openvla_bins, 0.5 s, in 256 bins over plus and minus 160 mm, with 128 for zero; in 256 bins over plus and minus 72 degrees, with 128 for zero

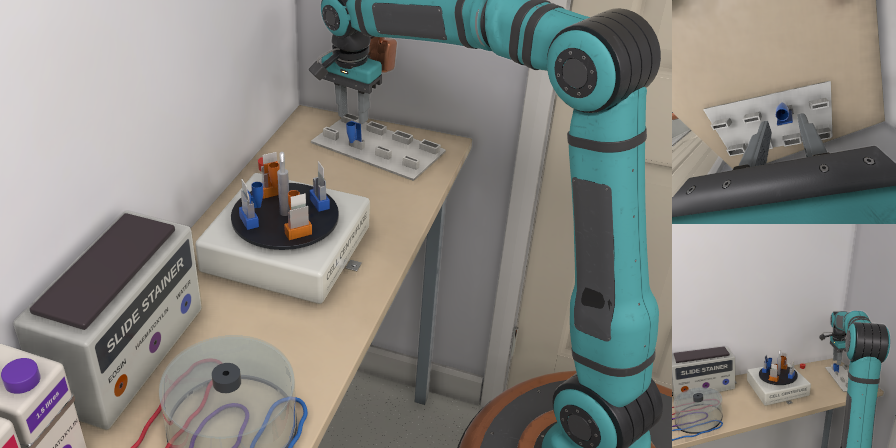R 34 -221 1704, 4 76 65, -82 -34 45, 38. Camera 943, 0 -80 -60

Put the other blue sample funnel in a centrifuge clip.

128 137 135 128 129 128 88
